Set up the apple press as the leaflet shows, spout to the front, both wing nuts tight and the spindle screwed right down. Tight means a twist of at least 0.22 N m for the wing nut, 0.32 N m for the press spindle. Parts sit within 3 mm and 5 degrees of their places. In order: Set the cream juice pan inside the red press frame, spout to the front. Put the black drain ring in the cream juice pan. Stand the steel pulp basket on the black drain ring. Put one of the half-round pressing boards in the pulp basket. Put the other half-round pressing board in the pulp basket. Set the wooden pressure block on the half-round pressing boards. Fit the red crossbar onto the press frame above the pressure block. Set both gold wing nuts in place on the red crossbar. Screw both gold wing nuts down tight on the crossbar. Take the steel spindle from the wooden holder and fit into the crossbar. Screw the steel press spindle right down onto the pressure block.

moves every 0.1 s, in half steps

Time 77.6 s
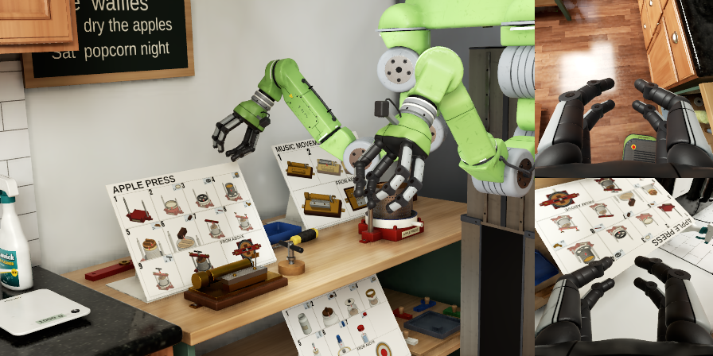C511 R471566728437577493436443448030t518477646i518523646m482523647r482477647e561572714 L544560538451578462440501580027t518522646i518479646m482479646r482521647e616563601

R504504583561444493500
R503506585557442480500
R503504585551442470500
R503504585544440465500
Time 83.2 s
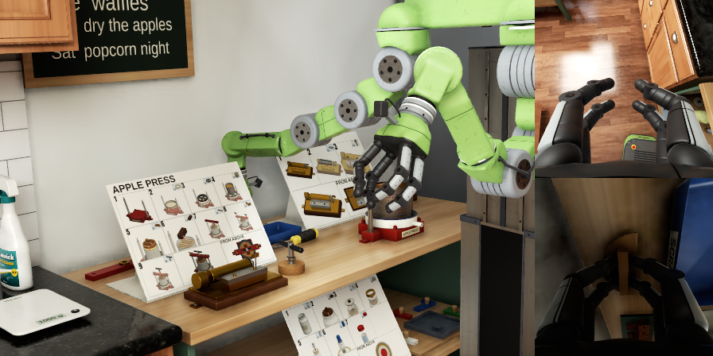C511 R473637802500600500561500421015t518485646i518516646m482513647r482485647e531558753 L544560538451578462440502580027t518522646i518479646m482479646r482521647e616563601

Rt500502500i500496500m500499499r500500499
R503498499t500499500i500495500r500500499
Rt500506498i500492497m500488496r500511496
Rt500519491i500475487m500471485r500529486
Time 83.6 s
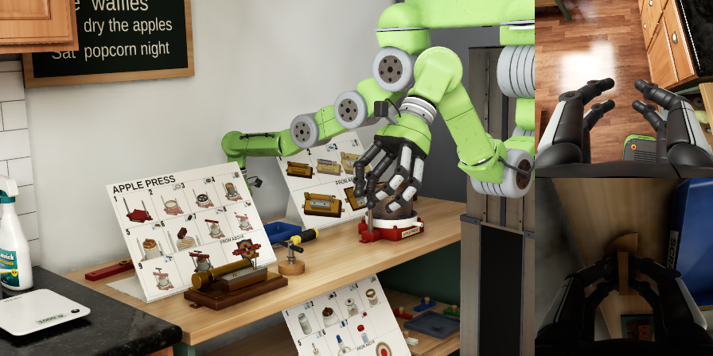C511 R473637802500600500561500421011t518486647i518513647m482513647r482486647e531557753 L544560538451578462440502580027t518522646i518479646m482479646r482521647e616563601

Rt500530483i500463475m500458473r500542473
Rt500531481i500460472m500457469r500544470
Rt500528483i500462474m500459471r500541472
R503488499t500527484i500463476m500460473r500540474
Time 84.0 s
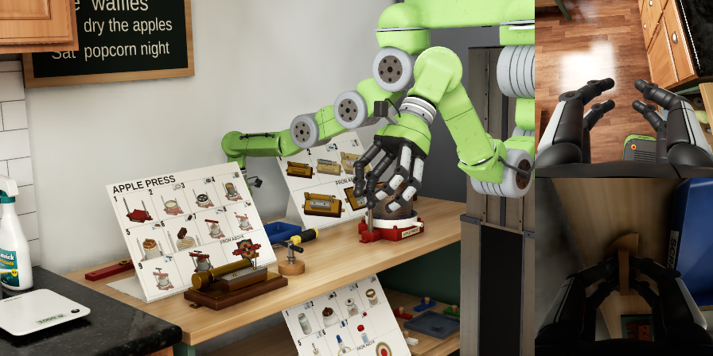C511 R473637802500600500561500421007t518489646i518512646m482511647r482488646e531557753 L544560538451578462440502580027t518522646i518479646m482479646r482521647e616563601

R503476499t500526485i500464477r500539475
R503452499
R505434498m500461474
R503408499
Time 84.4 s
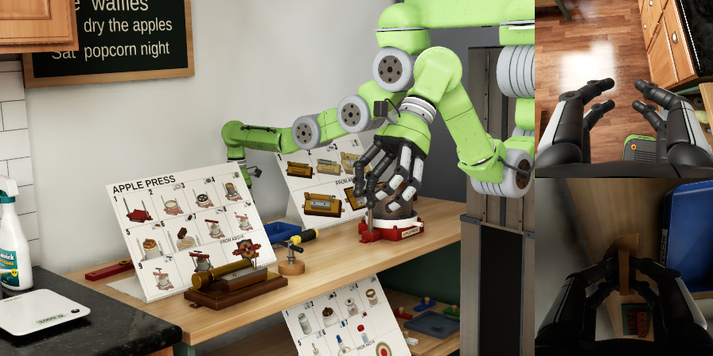C511 R473626802500600500561500421007t518489646i518512646m482511647r482488646e532558752 L543560538451578462440502580027t518522646i518479646m482479646r482521647e616563601

R503394497
R503384499
R504382500
R503382499
